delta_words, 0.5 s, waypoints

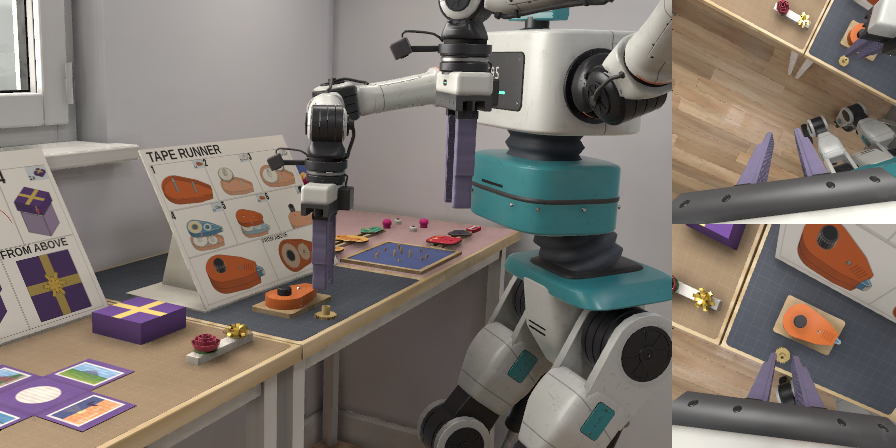R -14 358 1327, -1 100 0, 24 0 97, 28. L 168 176 1096, 0 100 0, -8 0 100, 38. Base. Camera 423, 0 19 98, 100 -2 0

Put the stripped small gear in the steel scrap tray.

R right 6 down 7 near 4 ccw 3 tipright 1 L right 0 B500500500
